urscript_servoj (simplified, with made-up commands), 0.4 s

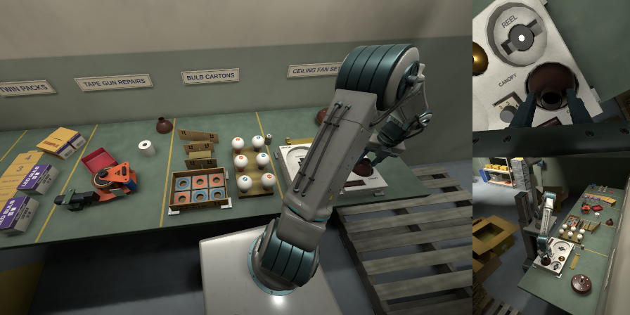R joints 37 35 -34 99 25 53 -49, 303 -459 102, 1 0 -100, -54 -84 -1, 45. Torso joints 514. Base. Camera -3 133 669, 60 -13 -79, -22 -98 0
servoj([0.6528, 0.6113, -0.5993, 1.7319, 0.4319, 0.9311, -0.8625])
rq_move(151)
set_torso([0.514])
set_base([0.000, 0.000, 0.0000])

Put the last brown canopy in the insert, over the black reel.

servoj([0.5428, 0.5126, -0.6535, 1.7502, 0.3763, 1.0033, -0.7794])
set_torso([0.513])
